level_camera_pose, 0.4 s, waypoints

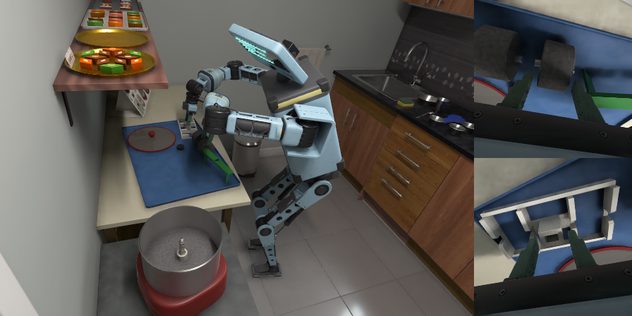R -203 809 1466, -17 98 -5, 28 0 -96, 46. L -78 779 1238, -23 97 -11, 44 0 -90, 60. Base. Camera 870, 6 58 81, 99 -10 0
R449702616483598495528500404046 L480695559477597489544500410060 B500500500

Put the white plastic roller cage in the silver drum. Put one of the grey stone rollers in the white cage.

R449706616483598495528500404046 L480699559
